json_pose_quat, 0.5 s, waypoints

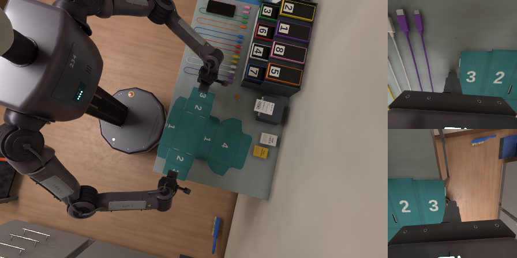R 481 -257 11, 0 0 -100, 5 -100 0, 0. L 485 256 12, 0 0 -100, -6 -100 0, 0. Base. Camera 551 -105 1246, -4 11 -99, 94 33 -1
{"right": {"position": [0.481, -0.257, 0.011], "rotation": [0.001, 1.000, 0.025, -0.001], "gripper": 0.000}, "left": {"position": [0.485, 0.256, 0.012], "rotation": [0.001, -1.000, 0.029, 0.000], "gripper": 0.000}, "base": [0.000, 0.000, 0.000]}

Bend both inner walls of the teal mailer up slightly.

{"right": {"position": [0.481, -0.244, 0.017], "rotation": [0.001, 1.000, 0.022, 0.019]}, "left": {"position": [0.487, 0.244, 0.016], "rotation": [-0.001, -0.999, 0.031, -0.020]}}
